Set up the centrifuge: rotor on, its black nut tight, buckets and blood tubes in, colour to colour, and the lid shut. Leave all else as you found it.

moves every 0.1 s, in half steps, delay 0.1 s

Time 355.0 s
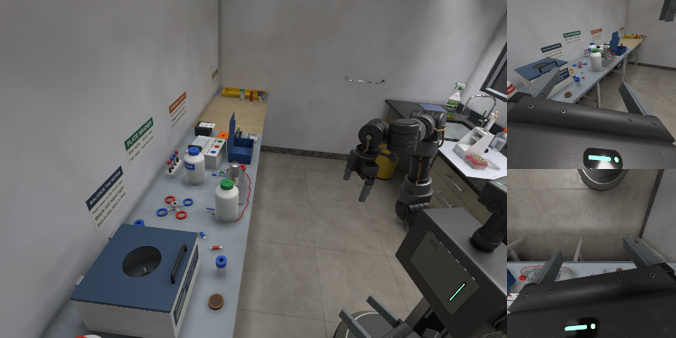C533 R596634428500600500514500401110e654581456 L572649335447507584581532548110e639691249

hold
R500498500 L500498500
R500492500e500492500 L500492500e500492500
R500482500e499482502 L500482500e500482500
R500474500e499472504 L502474501e500474500
R501466502e499466502 L502466501e500466500
R501458502e501460496 L500458500e500458500
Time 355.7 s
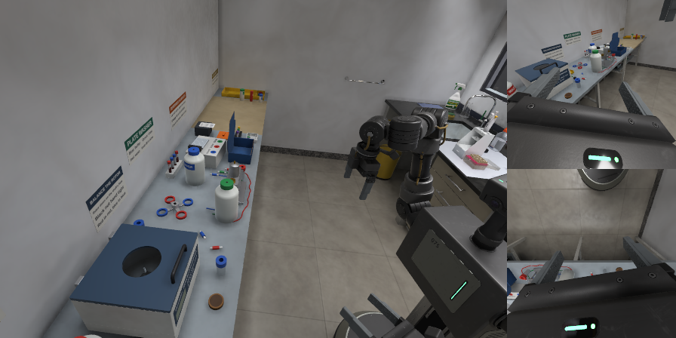C533 R596630428500600500514500401110e654576456 L572645335447507584581532548110e639687249

R500448500e506454485 L500450500e498450501
R500446500e507452481 L500446500e498448501
R501448498e504454487 L500448500e498450501
R500454500e501454498 L500452500e500454500
R500454500e501454496 L499454502e500454500
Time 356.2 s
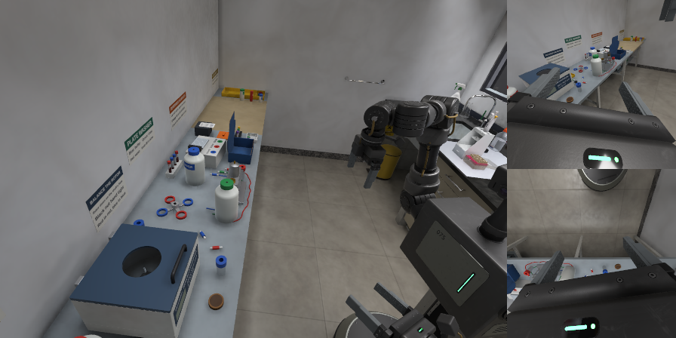C533 R596617428500600500514500401110e655565453 L572633335447507584581532548110e638674249

R499456502e499456502 L499456502e500456500
R500454500e499454502 L500454500e500456500
R502454501e499454502 L502454499e500456500
R500452500e501454496 L502452501e500454500
R500454500e499454502 L499454502e500454500
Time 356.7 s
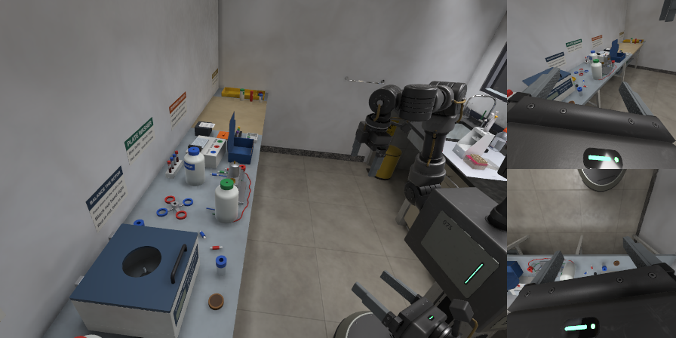C533 R596606428500600500514500401110e655553453 L572621335447507584581532548110e638663249

R500454500e500454500 L499454502e500452500
R499456502e499456502 L500456500e500456500
R500456500e499456502 L500456500e500456500
R500454500e500454500 L500454500e500456500
R502456501e499454504 L500456500e500456500
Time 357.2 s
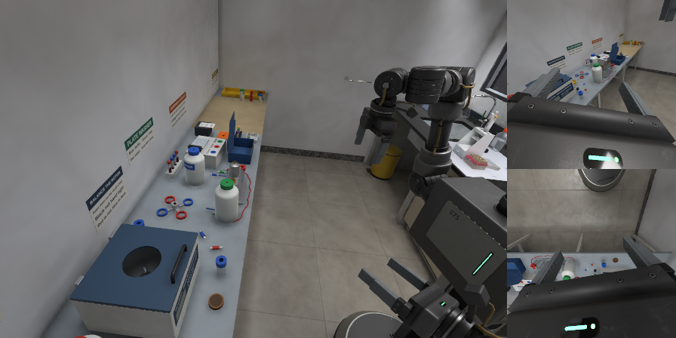C533 R596595428500600500514500401110e655542453 L572610335447507584581532548110e638651249

R500454500e500454500 L500454500e500454500
R500452500e501454498 L500452500e500452500
R500452500e501454496 L502452501e500452500
R502456501e499456504 L502456501e502456499
R502458501e499456504 L500458500e500458500
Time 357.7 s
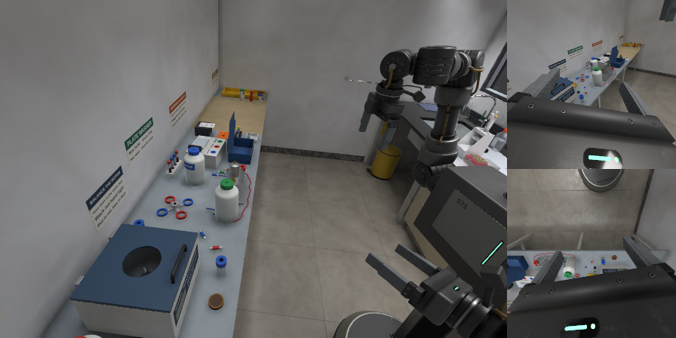C533 R596584428500600500514500401110e655533453 L572599335447507584581532548110e638642249

R499458502e499456502 L500458500e500458500
R499456502e499456502 L500456500e500456500
R500456500e498456501 L500456500e500456500
R500456500e498456501 L500456500e500456500
R500454500e500456500 L500454500e500456500
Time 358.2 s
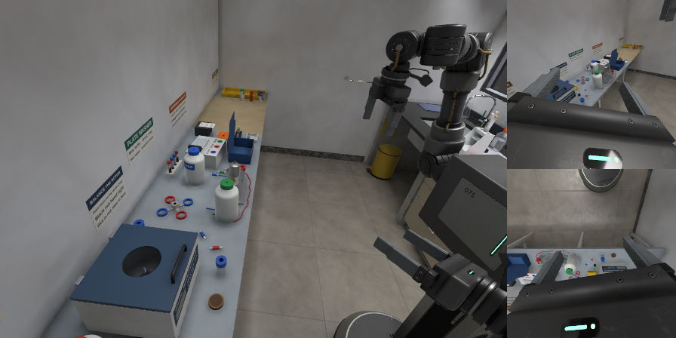C533 R596573429500600500514500401110e655522453 L572588335447507584581532548110e638631249

R500456500e500454500 L500454500e500454500
R500456500e499456502 L500456500e500456500
R500460500e497456510 L502460501e502458499
R500466500e491458524 L502468501e504464499
R502476501e492470521 L499476502e504474499
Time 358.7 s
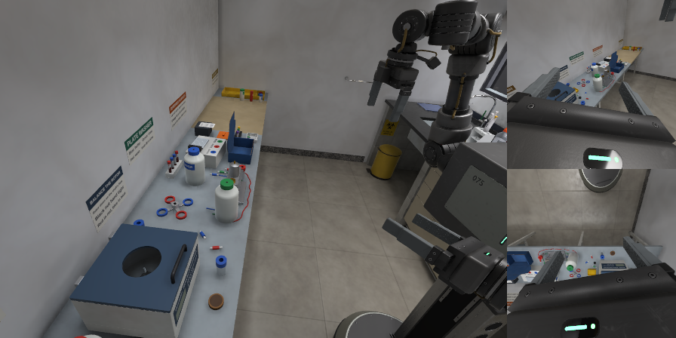C533 R596562428500600500514500401110e655510454 L572578335447507584581532548110e638620249

R501486502e495484509 L499486502
Re501496498
hold
hold
R501498498
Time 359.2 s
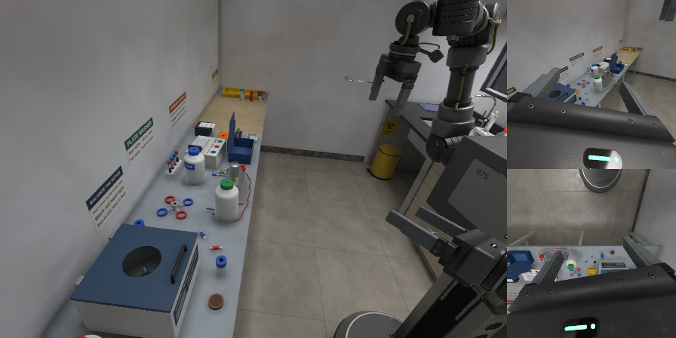C533 R596559429500600500514500401110e654506457 L572574335447507584581532548110e639616249

hold
hold
R492512498504490499500
R483530493511476497500e495500476
R476542489518466497500
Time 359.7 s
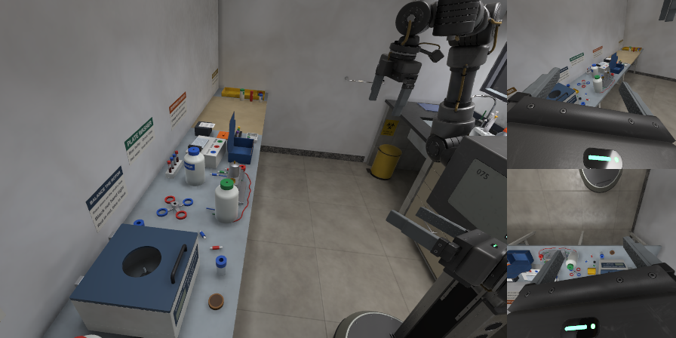C533 R596560428500600500516500401110e653506456 L572574335447507584581532548110e639616249

R473546486520464497500
R473544486520464497500
R474546488518462497500
R474546490518462497500
R474544490518464497500
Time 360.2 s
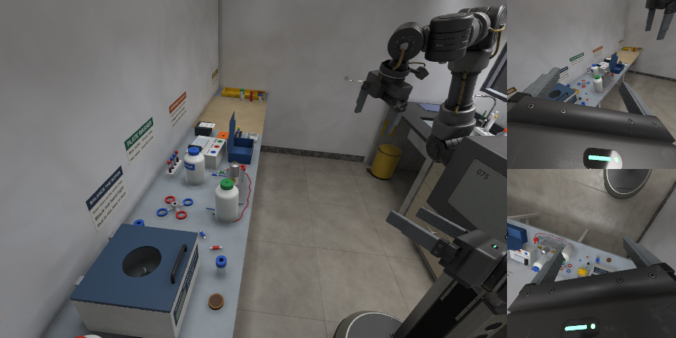C533 R590571425500599517545515412110e648508446 L572574335447507584581532548110e639616249

R472544488518464497500
R473544486518462497500
R471544485518462497500e470516468
R470544487520464497500e467520472
R470544489519464499500e462522474
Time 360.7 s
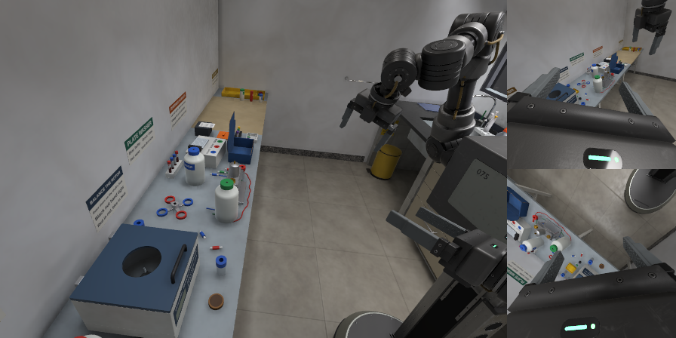C533 R583582422496595531571525434110e642511437 L572574335447507584581532548110e639616249

R472544488518462497500
R472544488518462497500
R473544486518464497500
R471544485518464497500e469526472
R471544485518464497500e468526474
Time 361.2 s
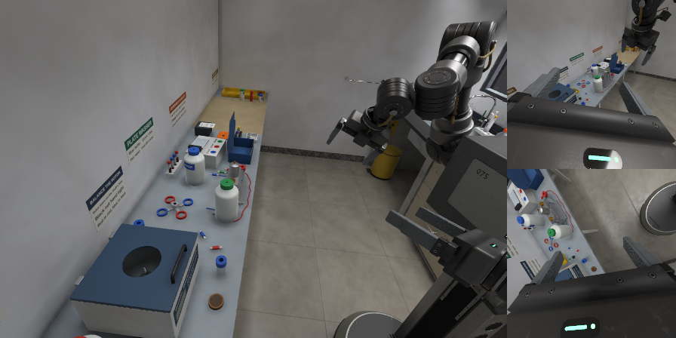C533 R575595418485589544589531467110e633518428 L572574335447507584581532548110e639616249

R468544487520462497500e472526473
R468544487520462497500e469528477
R471544485518464497500e469528478
R471542485518464497500
R471542483518464497500
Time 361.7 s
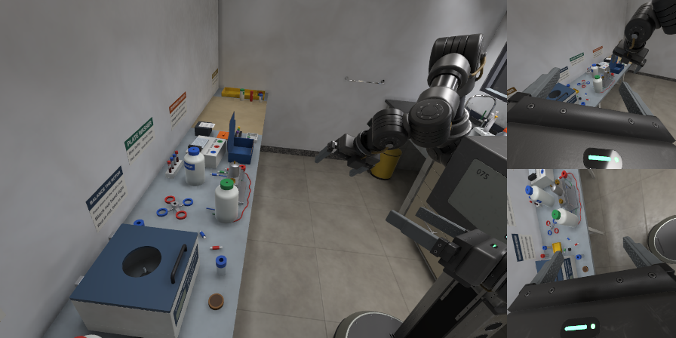C533 R568605415473582551595531499110e626524423 L572574335447507584581532548110e639616249

R470544483517462499500e473532480
R470544483517462499500e469532485
R469544485518464497500
R469544485518464497500e473534480
R470544483520462497500e468536487
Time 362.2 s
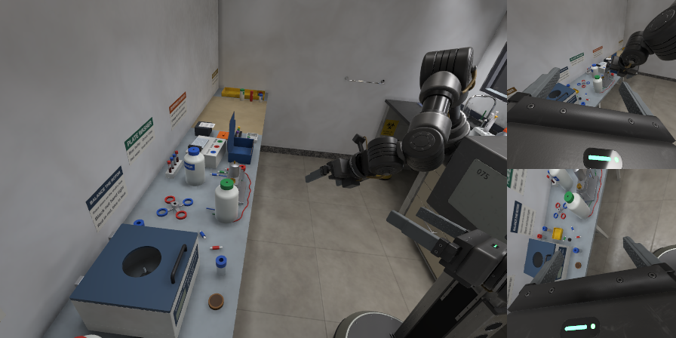C533 R560616411459575552590526534110e620531417 L572574335447507584581532548110e639616249

R472544481518462497500
R470544481518462497500
R470544481518464497500e471540492
R472544481518464497500e471540494
R470544483518464497500e473538492
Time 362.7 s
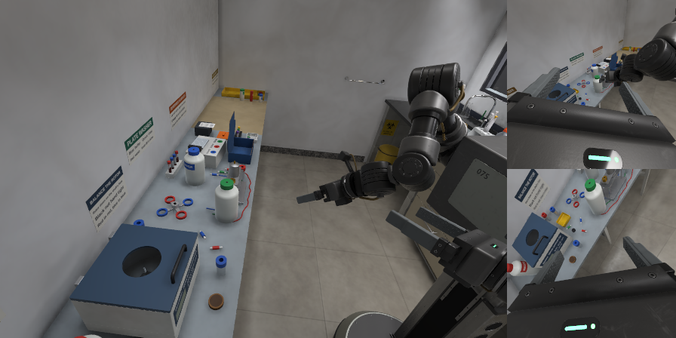C533 R552627406445568548575516564110e614540413 L572574335447507584581532548110e639616249

R470544483519464499500e470540495
R471544479517462499500e466544501
R471544479518462497500e464546510
R470544481518462497500e466544511
R472546481518464497500e463550514
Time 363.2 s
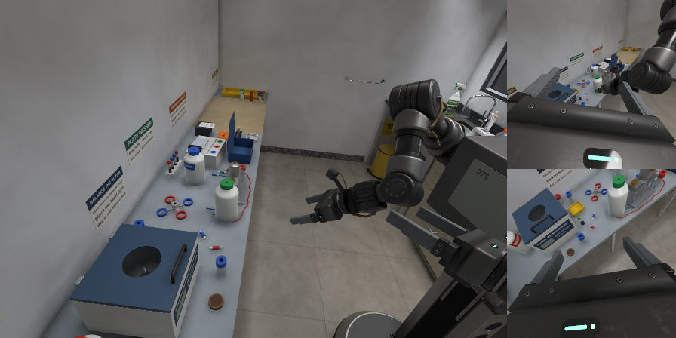C533 R545638401432563538551502586110e606550413 L572574335447507584581532548110e639616249

R473544480518464497500e469544512
R473544480518464497500e471544513
R476540481515466498500e474538517
R482534484513472498500e477534516
R488520490509482498500
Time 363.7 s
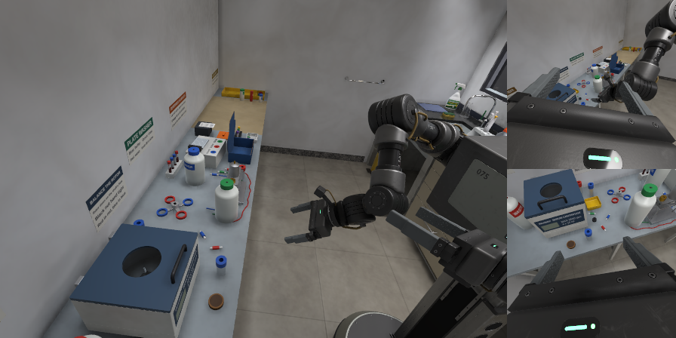C533 R538649396424560526522487597110e598562416 L572574335447507584581532548110e639616249

R493508496
hold
hold
hold
B501500499
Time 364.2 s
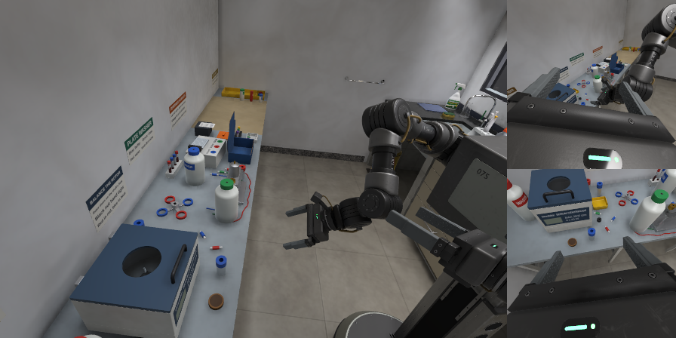C533 R536652395423559522514483597110e596564417 L572574335447507584581532548110e639616249

B504500495
B509500488
B516500480
R495504503 L493502504 B522499473
R494504505 B528499465
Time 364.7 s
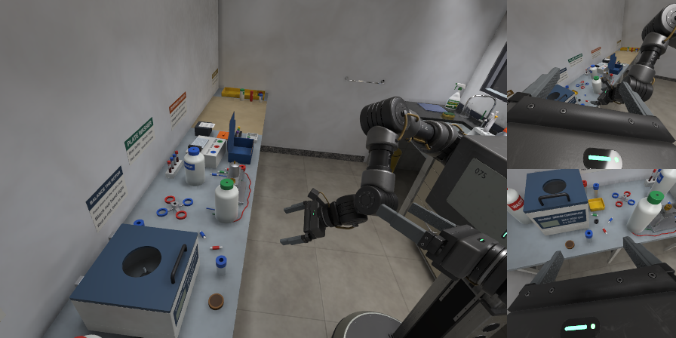C533 R532651401423559525519483597110e591564422 L566574340450507587583533545110e625616252

B534499459
B539498453
R497502503 B543498447
L499500504 B548497441
B552497437
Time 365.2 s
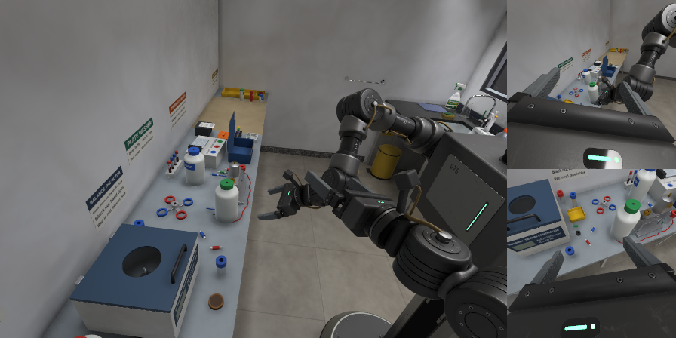C533 R518652427428559537533483593110e581564437 L541574361465507593589533531110e589616264

B556497432
L498500506 B560496428
B561496424
R503500505 B564495422
B565495420
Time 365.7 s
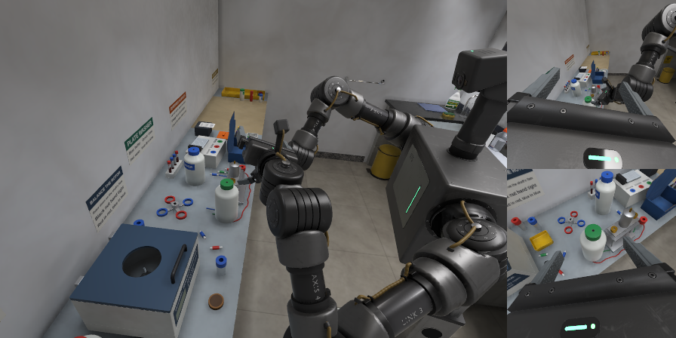C533 R503652475441559555557483580110e566564468 L508574405491507599594532507110e529616299

B567495418
B568494418
B567494419
B566495420
B565495423
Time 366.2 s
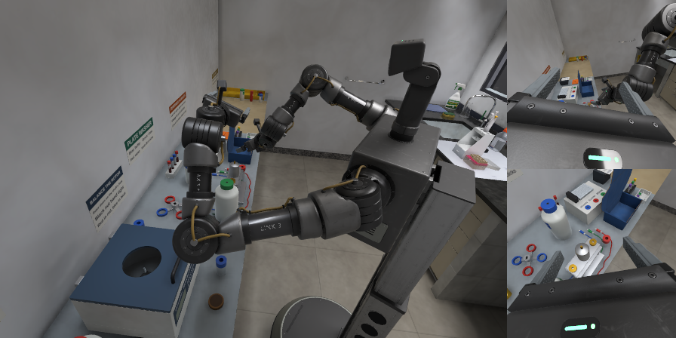C533 R503652535461560570579483559110e561564508 L485574467522507597592532477110e472616359

B565495421
B562495425
B559495429
B556495432
B552496439
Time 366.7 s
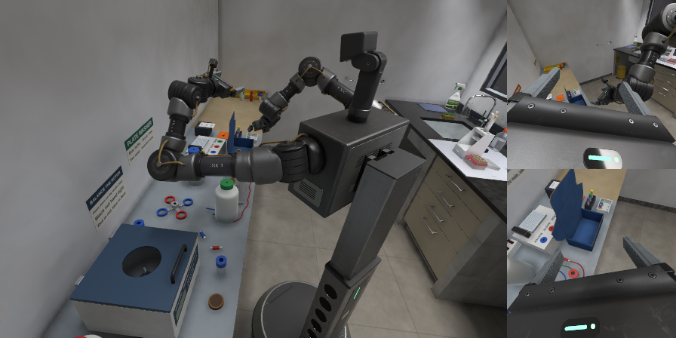C533 R522652593485560579594483531110e570564551 L484575534552507585580532449110e435616442

B549496443
B543497449
R501498496 B539497454
B533498463
L502498494 B527498470
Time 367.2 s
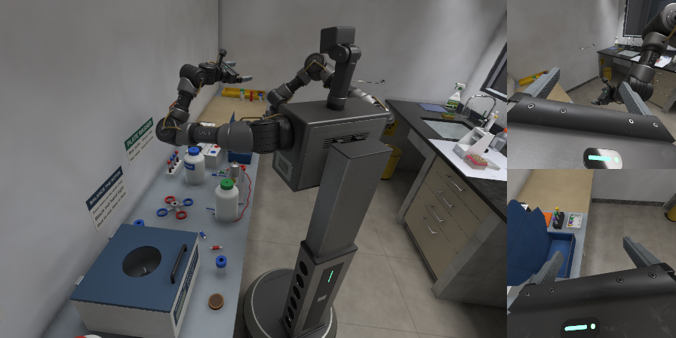C533 R542652623501560580598483512110e580564571 L494574573568507573568532434110e428616486

R500496494 B522498477
B517499484
R497496495 L498498493 B510499492
hold
R497496495 B501499501
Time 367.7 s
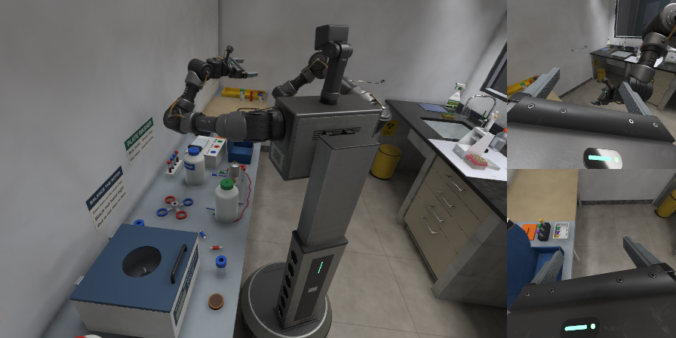C533 R553652636508560580598483503110e585564581 L500574591574507567562532428110e427616509

B500499504
L502498499 B500499510
B500499516
B500499522
R496500499 L496500499 B500499528
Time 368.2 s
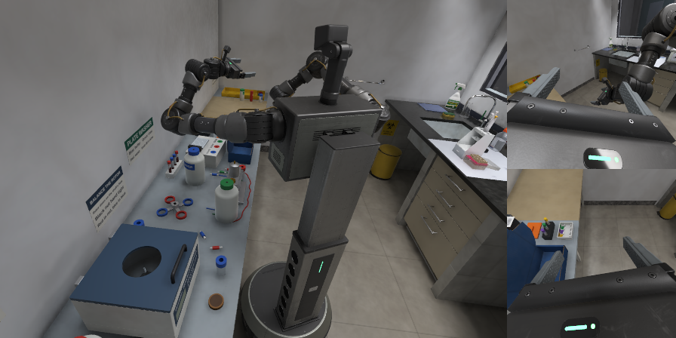C533 R547652635505559580598483506110e581564581 L496574588572507569564533431110e426616504

B500499533
B500499538
B500499543
R500500500 L500500500 B500499547
B500499552
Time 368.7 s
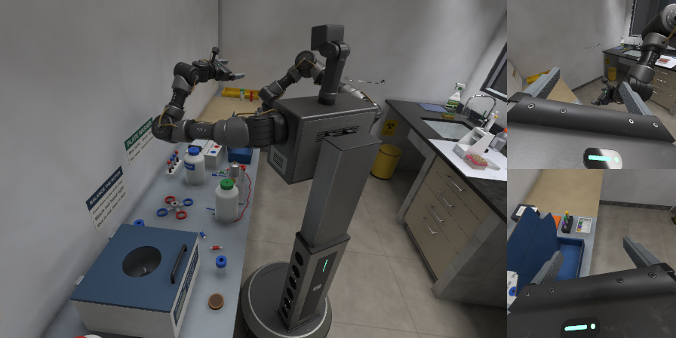C533 R522652628493559580596483521110e562564580 L479574574560507579574532441110e422616478

L499500498 B501499556
B501499561
B501499565
B501499568
R501498498 B501499571
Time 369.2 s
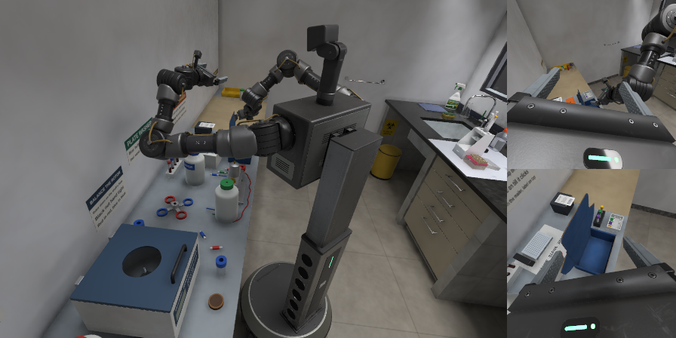C533 R492652614478560577590483540110e543564575 L460574552543507590584532457110e423616450

B501499573
L501500498 B501499577
B501499579
B501499580
B501499583
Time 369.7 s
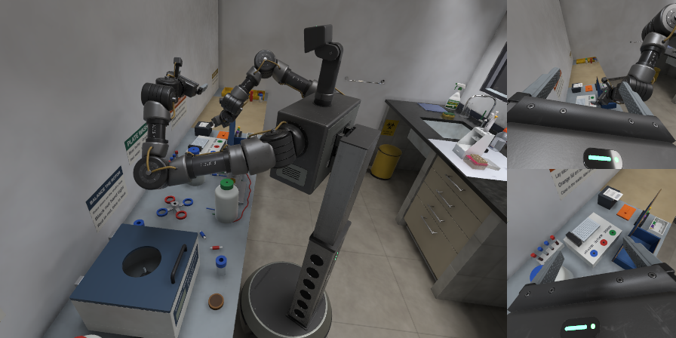C533 R454652584457560568575483563110e514564561 L442574515516507598593532482110e435616407

B501499582
B501499585
B502498586
R501500498 B502498587
B502498586
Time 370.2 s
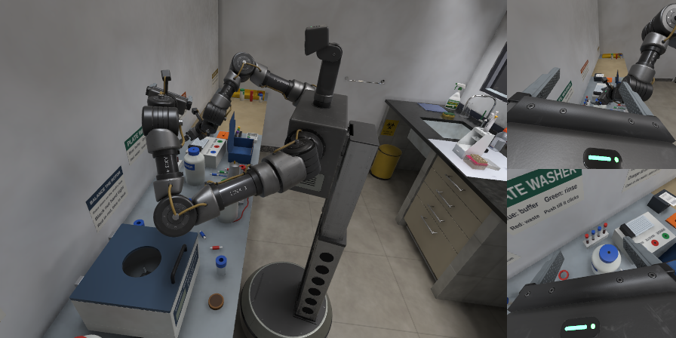C533 R423652535436559549549483586110e485564531 L435574465481507598593532516110e470616358

B502498586
R502498501 B502498584
B501498585
B501498582
B501498581
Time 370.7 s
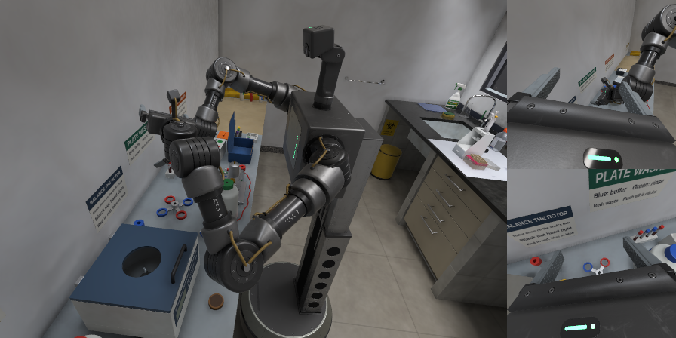C533 R410652487425560528522483596110e472564505 L442574424454507588585532542110e502616334

B501498579
B501498578
B501497574
L501498502 B501497570
R501500504 B501497567
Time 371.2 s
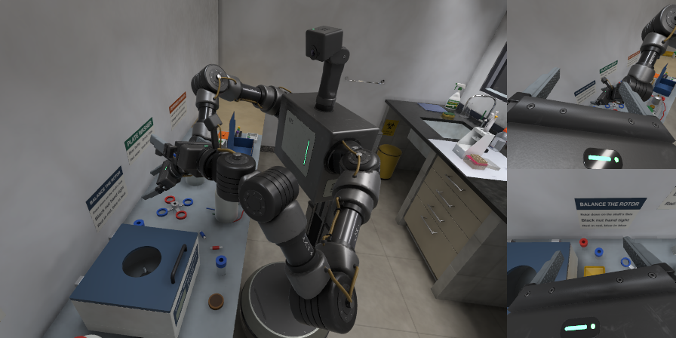C533 R413652437420559505493483598110e467564472 L461574386430507571569532565110e545616318

B501497563
B501497561
B500497558
L499500502 B500497552
B500497546
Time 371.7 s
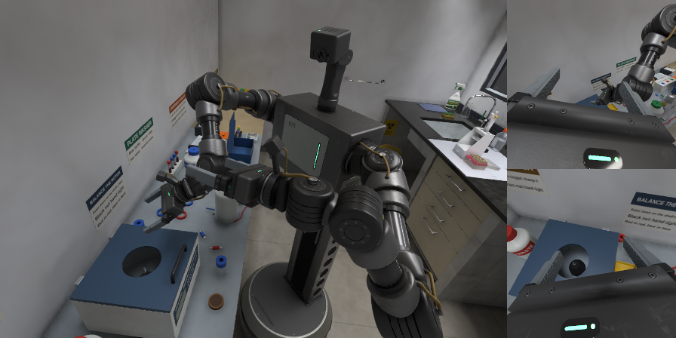C533 R425652399421560485470483594110e469564445 L484574361415507552551532580110e583616314

R499498504 B500497543
B500497538
B500497533
L498500501 B500497528
B500497524
